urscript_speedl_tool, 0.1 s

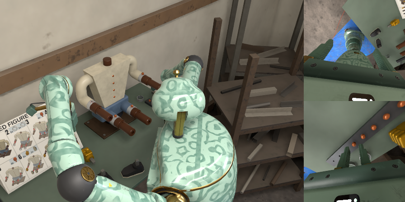R 118 1207 1513, 0 100 0, -28 0 96, 25. L -260 755 754, 0 100 0, 15 0 99, 110. Base. Camera 1268, 1 61 79, 100 -2 0

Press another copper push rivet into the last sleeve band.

speedl(in_tool([0.000, 0.000, 0.000, 0.00, 0.00, 0.00]), a=5) # right
rq_move(197) # right
speedl(in_tool([0.000, 0.000, 0.000, 0.00, 0.00, 0.00]), a=5) # left
rq_move(0) # left
set_base([0.000, 0.000, 0.00])
